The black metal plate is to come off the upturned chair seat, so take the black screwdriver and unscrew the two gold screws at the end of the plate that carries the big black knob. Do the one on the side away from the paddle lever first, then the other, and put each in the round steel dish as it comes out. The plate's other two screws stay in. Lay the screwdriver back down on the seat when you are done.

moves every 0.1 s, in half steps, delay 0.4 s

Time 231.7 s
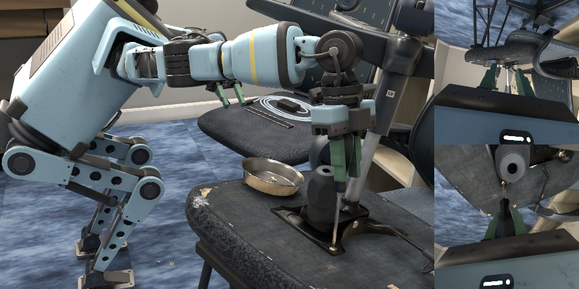C526 R559607433510595469587507549025e488572488 L516634581529551419594500534040e487618702

R506508511500394514500
R503508514498394516500
R501508516497394517500
R501510518494396520500
R500510520494398523500
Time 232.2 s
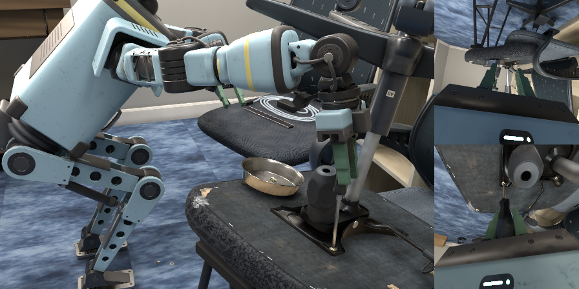C526 R560609435519596478541512590025e486575486 L516634581529551419594500534040e487618702

R500510517494414520500
R500510508496454513500
R499508501499484504500
hold
hold
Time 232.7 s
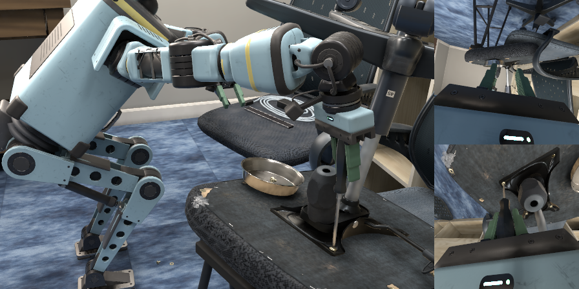C526 R561610440517598492452515586025e492573490 L516634581529551419594500534040e487618702

R500498497500506500500
R501490496501518496500
R500488489503550489500
R500490483506582483500
R497494480507598482500
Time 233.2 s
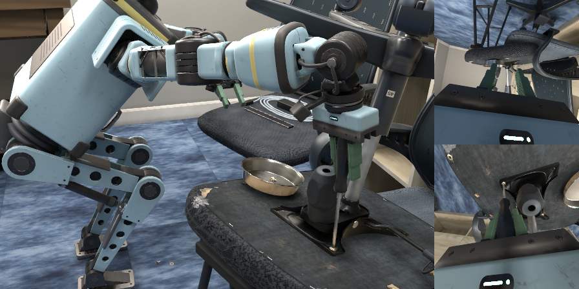C526 R561610440516598492448515584025e493573491 L516634581529551419594500534040e487618702

R497496480506602483500
R496496484502600484500
R494496486500602486500
R493498487502604487500
R492500491500602489500
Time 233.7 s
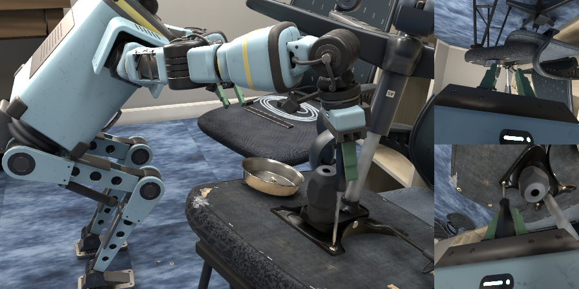C526 R561608436521596483519513597025e487573487 L516634581529551419594500534040e487618702

R493506496500574492500
R496514496
R500514500500474503500
R503508506500424508500
R504508507501400513500
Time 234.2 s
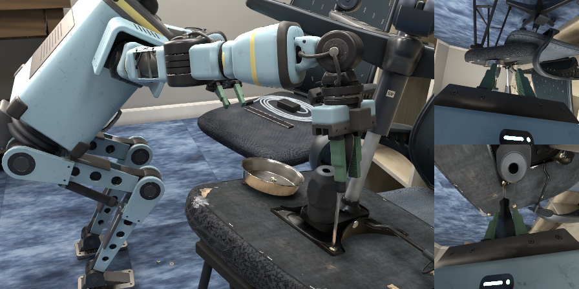C526 R559608433509594468588507547025e489572488 L516634581529551419594500534040e487618702

R504508510500394514500
R503508514497394517500
R501510516496396518500
R501510516494396520500
R501510518494398523500
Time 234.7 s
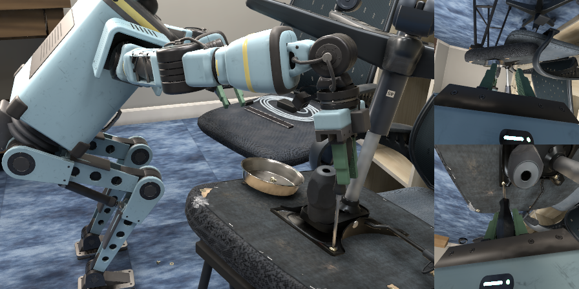C526 R560609435520595478543512590025e485575485 L516634581529550419594500534040e487618702

R503508517493412521500
R501500510
R501492499500504500500
R500488489503554489500
R500488483504586482500
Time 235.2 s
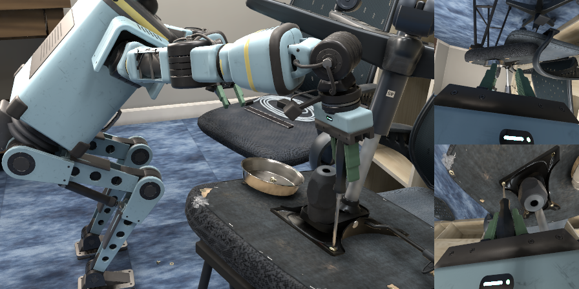C526 R561610440517598492454515587025e492573490 L516634581529551419594500534040e487618702

R497494480506598480500
R497496480506600483500
R496498484503602486500
R494496489502602487500
R492498489500602486500
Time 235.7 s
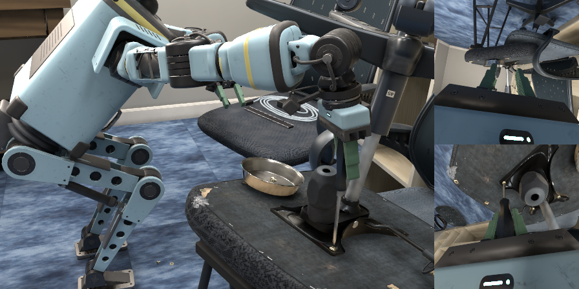C526 R561608437521597485503515599025e487573487 L516634581529551419594500534040e487618702

R492500491500598489500
R494508494500566492500
R497514497500520497500
R500512500501464504500
R504508507498418510500
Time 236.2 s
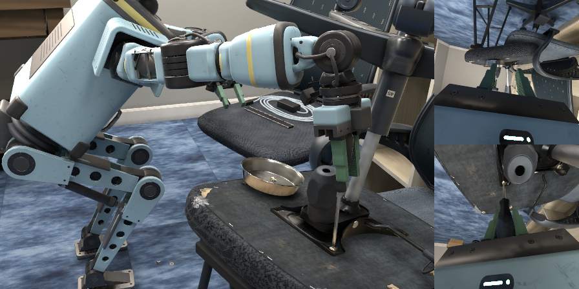C526 R559607433511595469583508555025e488572488 L516634581529551419594500534040e487618702

R506508509498396513500
R504508510500392514500
R504510513498394516500
R501510516496396518500
R503510517494398520500
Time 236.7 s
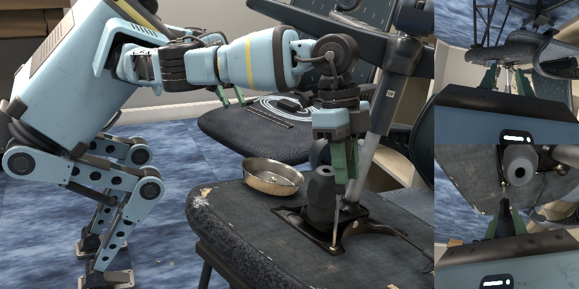C526 R560609435518595475556511582025e485575485 L516634581529551419594500534040e487618702

R501512518493400521500
R501508516493422518500
R501498507
R501490496501514499500
R500488486504560487500
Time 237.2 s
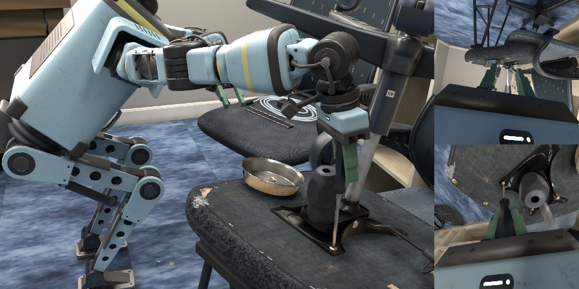C526 R561609439520597490473516595025e488574487 L516634581529551419594500534040e487618702

R499490482504590482500
R497496480504600482500
R497496483506600483500
R497496486503600486500
R496498487502600487500
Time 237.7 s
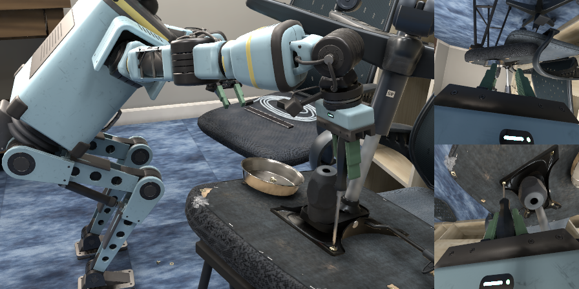C526 R561608438520597487488516598025e489573488 L516634581529551419594500534040e487618702

R493498490500602486500
R492500491500594489500
R493508496500556494500
R496516499500510500500
R501512501501454504500
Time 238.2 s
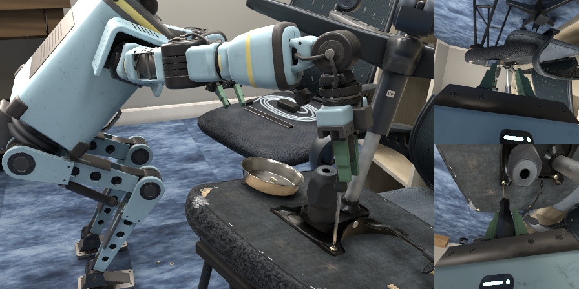C526 R560607434514595471574509566025e487572487 L516634581529551419594500534040e487618702

R504508507500412511500
R506508509500396514500
R504508510500394514500
R503510514498396516500
R501510516494396517500
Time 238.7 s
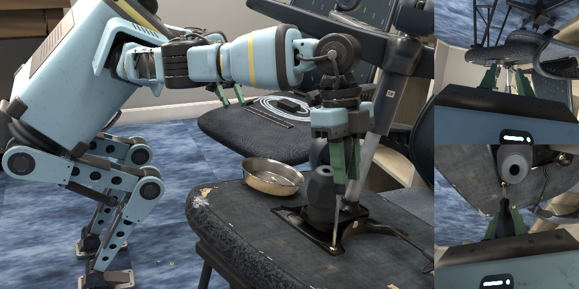C526 R560609434516595472568510572025e486574486 L516634581529551419594500534040e487618702

R501510518494398520500
R501512518494400523500
R503506514494428517500
R503496506497474506500
R501490493501526496500
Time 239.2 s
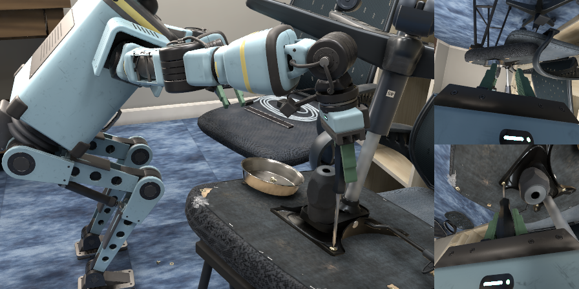C526 R561609438521597489479516596025e488574487 L516634581529551419594500534040e487618702

R500488486503568486500
R499490482504592482500
R497496480506600480500
R497498483504600484500
R496498484503600486500
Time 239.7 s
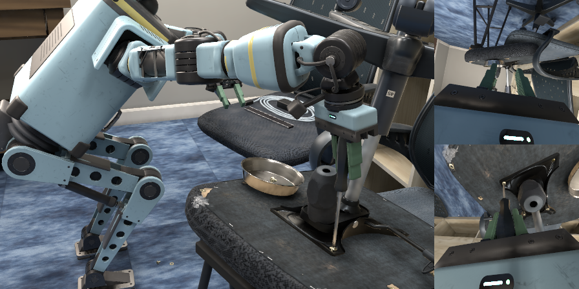C526 R561608439519598489473516595025e491572489 L516634581529551419594500534040e487618702

R493496487502600487500
R490498490502602487500
R492502494499586490500
R496510496500548494500
R499514499500498500500
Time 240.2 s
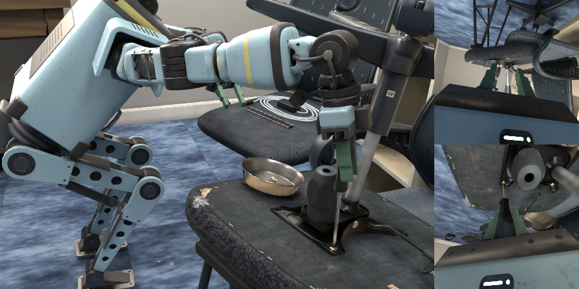C526 R560607434516595474563510577025e487573487 L516634581529551419594500534040e487618702

R501510504500444506500
R504508507500408511500
R506508509500396514500
R506508511498396516500
R503510514497396517500
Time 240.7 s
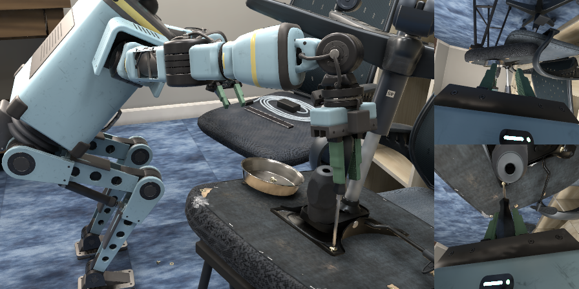C526 R559608434513595470578508562025e486573486 L516634581529550419594500534040e487618702

R501510516496396518500
R500510517494400520500
R501512518493404521500
R501510513494434517500
R500508503497472508500
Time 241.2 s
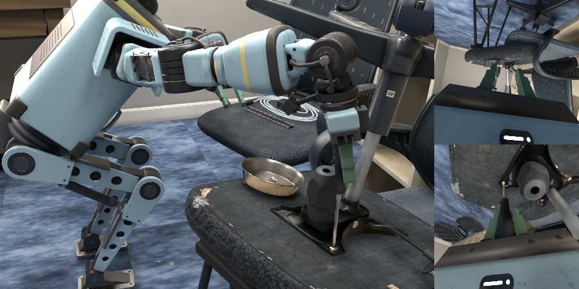C526 R561609437521597487493515599025e487574487 L516634581529551419594500534040e487618702

hold
hold
R500498497500504500500
R501492496500516497500
R502488490502548490500
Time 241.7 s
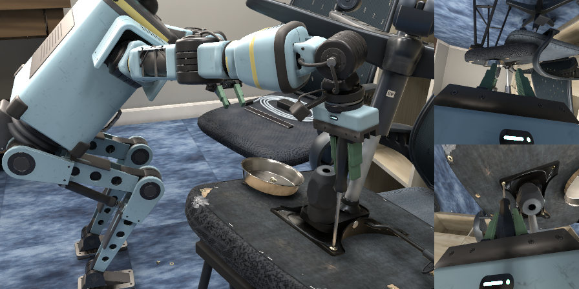C526 R561609440516598493448515584025e493573491 L516634581529551419594500534040e487618702

R500488483506580483500
R497494480507596482500
R499496482506600483500
R496496484503600486500
R493498487502598487500
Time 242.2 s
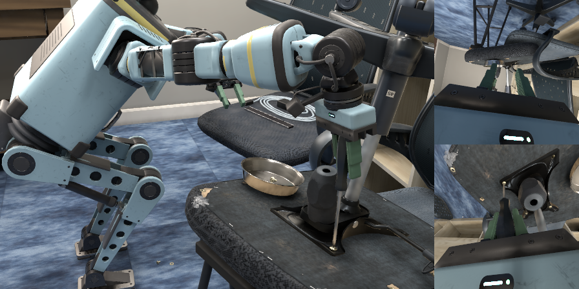C526 R561608438520597488481516597025e490572489 L516634581529551419594500534040e487618702

R492498489500600486500
R492498491500602489500
R494504494500572492500
R497514497
R499516499500474503500
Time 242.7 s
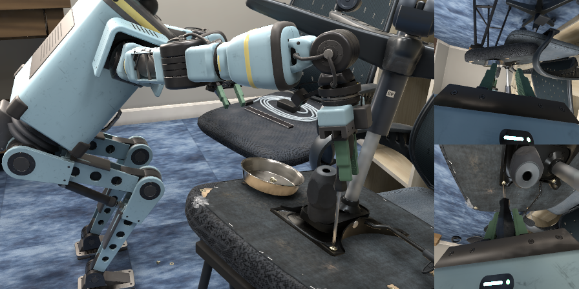C526 R560607434517595474561511579025e486573487 L516634581529551419594500534040e487618702

R503508506500426508500
R506508509500402514500
R504508510500396514500
R503508511498398516500
R501510516497398517500
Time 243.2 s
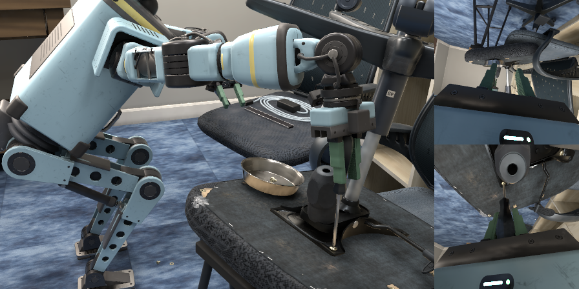C526 R559608434513595470579508561025e487573487 L516634581529550419594500534040e487618702

R503510517494398520500
R501510518493400521500
R501508516494414520500
R501500507
R503492500499504501500
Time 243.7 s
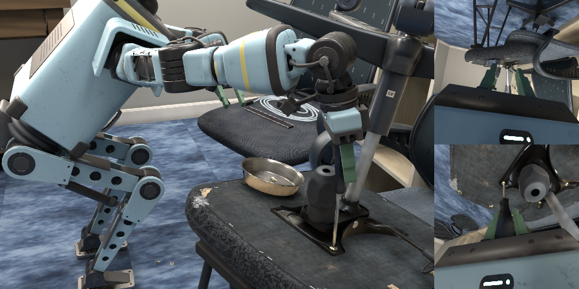C526 R561609438521597488486515598025e488574487 L516634581529551419594500534040e487618702

R500488489502552490500
R497488483504584482500
R497494480506596480500
R499496482506600483500
R496498484503602486500
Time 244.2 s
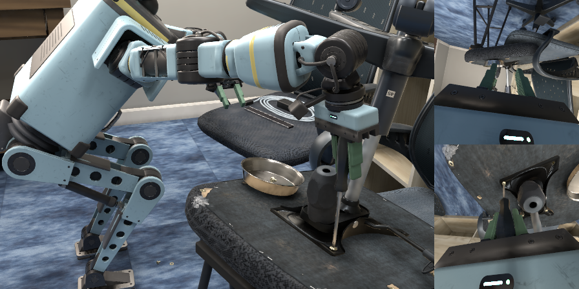C526 R561608439518598490467516593025e492572490 L516634581529551419594500534040e487618702

R493498487502604487500
R492498489502602487500
R493500493500594489500
R493508496499560493500
R497514497499514499500
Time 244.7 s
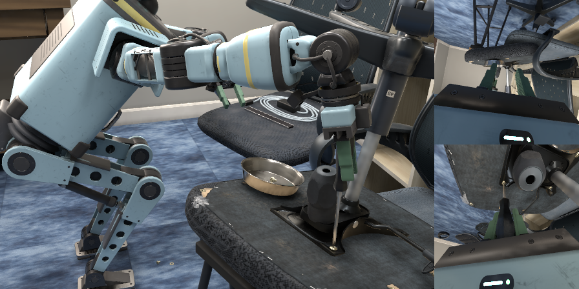C526 R560607434517595475558511581025e486573487 L516634581529551419594500534040e487618702

R501512501501460504500
R504508507501418510500
R504508510500398514500
R504508513500396514500
R501508513498398516500
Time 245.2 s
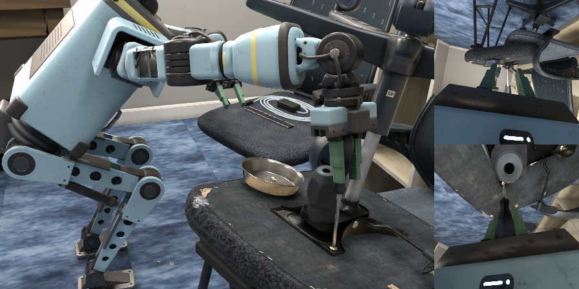C526 R559608434512594470581508558025e487573487 L516634581529551419594500534040e487618702

R501510516497398517500
R501510516494400520500
R501510518494402523500
R503506514494428517500
R503496509497470508500
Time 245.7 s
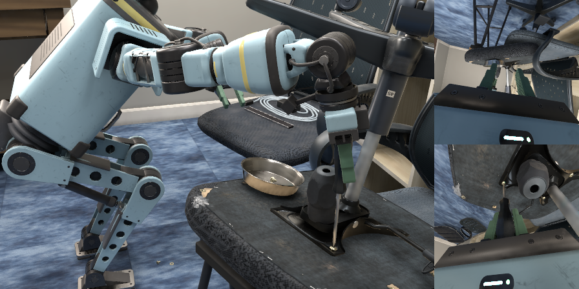C526 R561609437522596484509514599025e485575486 L516634581529551419594500534040e487618702

R501490496500520497500
R502488487503564486500
R499492482504588482500
R497496480506596483500
R497496483504598484500
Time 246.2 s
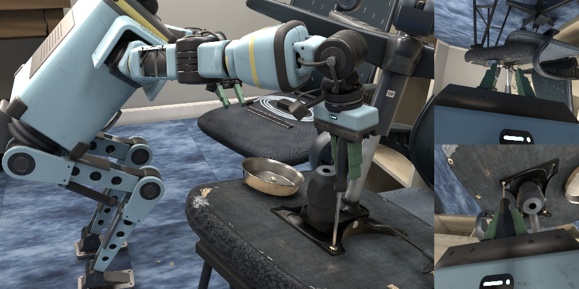C526 R561608440517598491458515589025e493572491 L516634581529551419594500534040e487618702

R494496486503600486500
R493498487502604487500
R492498489500602489500
R492502491500586489500
R493510496499548493500e500494503
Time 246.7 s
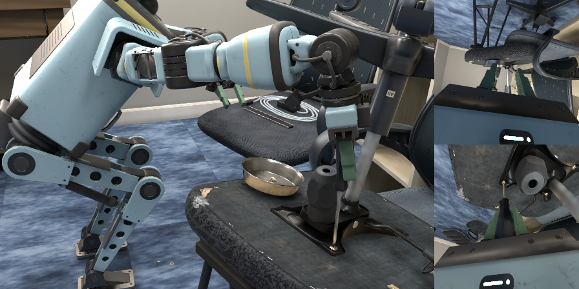C526 R561607435519596477545512588025e487573487 L516634581529551419594500534040e487618702

R497514500500498500500
R501510504501444507500
R504508507500410511500
R504508510500398514500
R504508513498396516500
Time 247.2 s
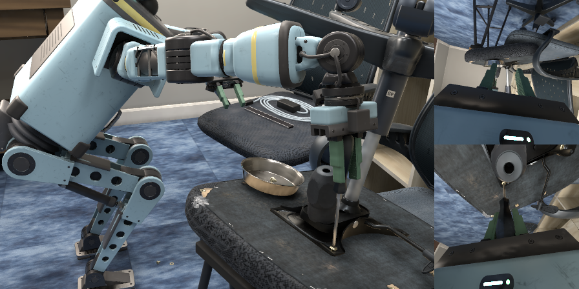C526 R559608433510594469587507549025e488571488 L516634581529551419594500534040e487618702

R503508514497396517500
R501510516496396518500
R501510518493398521500
R501510518493406521500
R503502511494444514500
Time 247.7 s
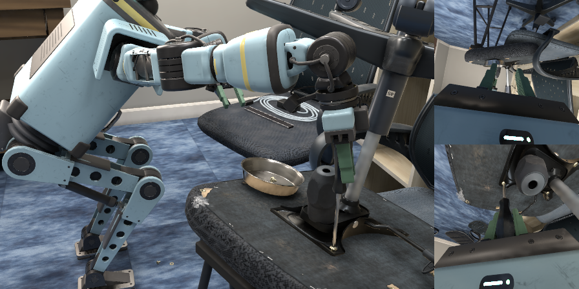C526 R561609436522596484512514598025e486573486 L516634581529551419594500534040e487618702

R503492503499490504500
R500488492501538493500
R499490484504576484500
R497494480506594480500
R499496482506598483500
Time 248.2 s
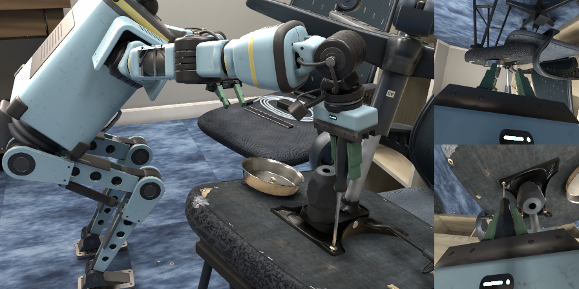C526 R561609440517598492453515587025e493572491 L516634581529551419594500534040e487618702

R499496484504600484500
R494498486502600487500
R492498489502602487500
R492498491499602487500
R493504493500570492500
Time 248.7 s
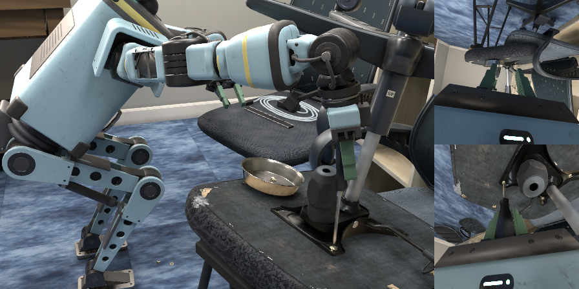C526 R561607436520596481526513596025e487572487 L516634581529551419594500534040e487618702

R496514496500528497500
R499514501500476503500
R503508506500428508500
R504508510501402513500
R506508511500396514500
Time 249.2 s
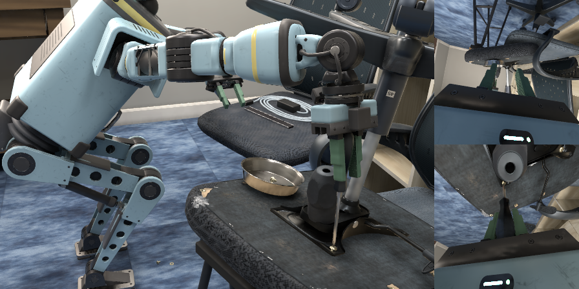C526 R559607433510595469587507549025e488571489 L516634581529551419594500534040e487618702

R503508514498396516500
R501508516497396517500
R500510517496396521500
R501510518494398523500
R503510517494418520500
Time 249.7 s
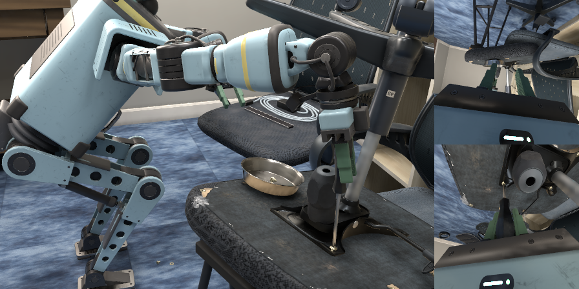C526 R561608436521596481523514596025e485574486 L516634581529551419594500534040e487618702

R501508510496456510500
hold
R500506497
hold
hold
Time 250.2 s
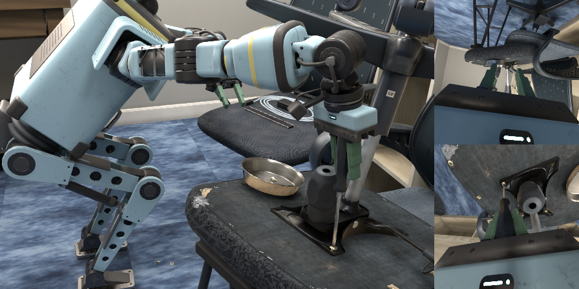C526 R561609440516598492450515585025e493572491 L516634581529551419594500534040e487618702

R500498497501504499500
R501490496501516496500
R502488490503548489500
R500488483506582483500
R497494480507598482500
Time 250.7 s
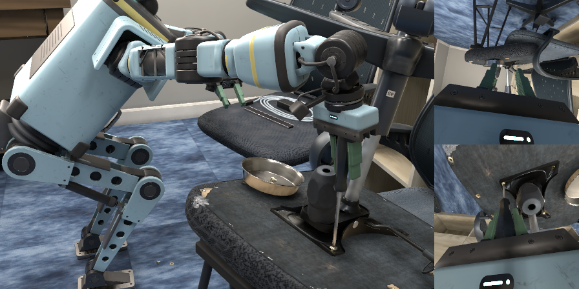C526 R561609440516598492450515585025e493572491 L516634581529551419594500534040e487618702

R496496482504604484500
R496496484503604486500
R496498487500602486500
R493498490500600486500e504486504
R492500491500594489500
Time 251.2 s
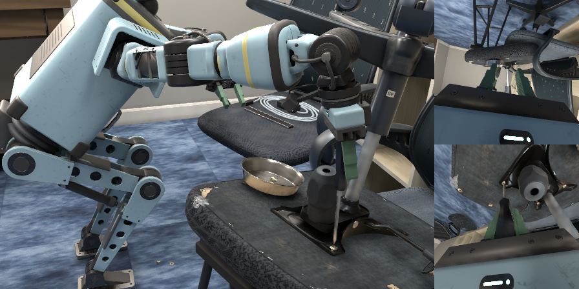C526 R561607436520596482521514597025e487572487 L516634581529551419594500534040e487618702

R492506494501560493500
R497516497500514497500
R501512501500460503500
R504508507500418511500
R506508509500400514500
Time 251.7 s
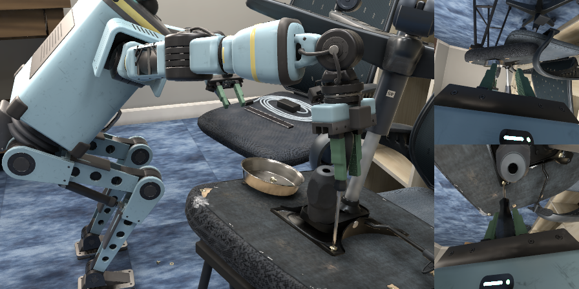C526 R559607433510595469587507550025e488570489 L516634581529551419594500534040e487618702

R506508511500396514500
R503508514498396516500
R501508516496396518500
R501510518494398520500
R503510520493402521500
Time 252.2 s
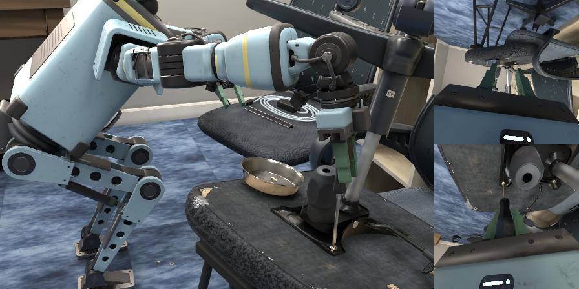C526 R560608435520596479536512592025e485573486 L516634581529551419594500534040e487618702

R503504514494432517500
R503494506497478506500
R500488494501530493500
R499488484504574484500
R500492480507596482500
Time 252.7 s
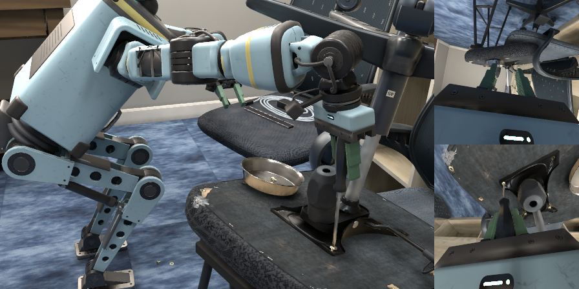C526 R561609440517598492453515587025e493572491 L516634581529551419594500534040e487618702

R497496480506602483500
R494498483504602484500
R494498486503600486500
R494498489500600489500
R492498491499600490500
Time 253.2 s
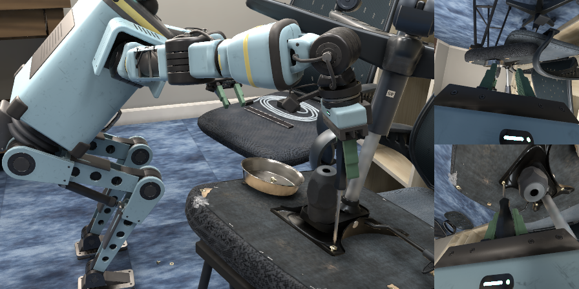C526 R561607436520596483516514598025e487572488 L516634581529551419594500534040e487618702

R492504494500570492500
R496514496500528494500
R500514500500476503500
R503508506500428508500
R504508510501404513500
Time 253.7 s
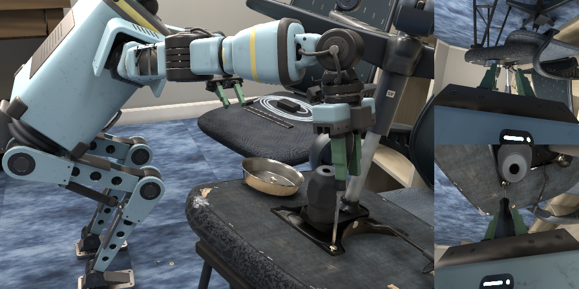C526 R559607434510595469585508551025e488570489 L516634581529551419594500534040e487618702

R504508510500398514500
R503508514498398516500
R501508516497398517500
R501510518494396520500
R503510520494398523500
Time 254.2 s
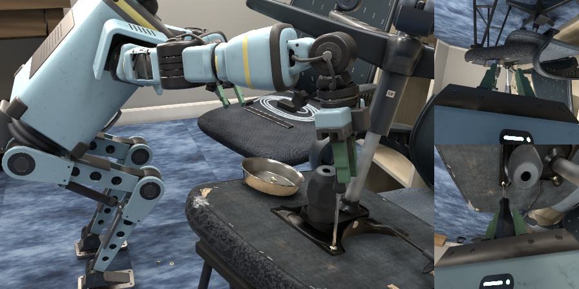C526 R560608435520595478541512590025e485573486 L516634581529551419594500534040e487618702

R501506516494420520500
R503498509497464508500
R500490497500514497500
R500486489504562487500
R499490482506590483500
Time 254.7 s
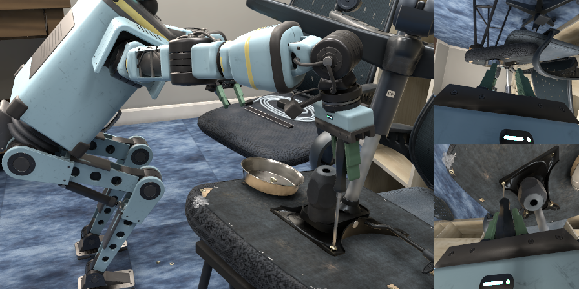C526 R561609440517598492455515588025e492572491 L516634581529551419594500534040e487618702

R497496480506600483500e470498484
R497498483503602483500e476492487
R494496486502600484500e489492494
R493496487502600487500e500492506
R493498490500600489500
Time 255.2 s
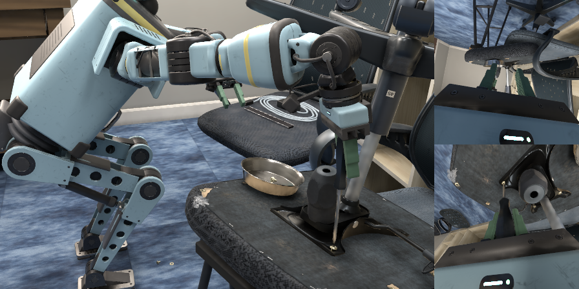C526 R561607437520597484510514598025e488572488 L516634581529551419594500534040e487618702

R493502493500582492500
R493512496500542494500
R499514499500492500500
R501510504501442507500
R504508510501410513500
